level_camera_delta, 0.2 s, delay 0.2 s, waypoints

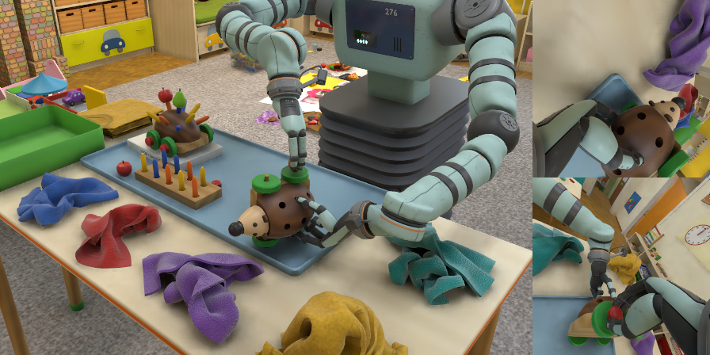R 49 438 877, 1 100 2, 8 1 -100, 17, tips 13 24 104, 20 54 105, 6 54 105. L 52 522 821, -80 -19 56, 16 -98 -11, 34, tips 14 -7 104, 14 -69 105, 6 -38 53. Base. Camera 609, 0 47 88, 100 1 0

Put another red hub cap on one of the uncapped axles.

R499502500500500500486t501510497i499495499m500495498 L500499500500500500485t498471494i502524497m500500500 B500500500
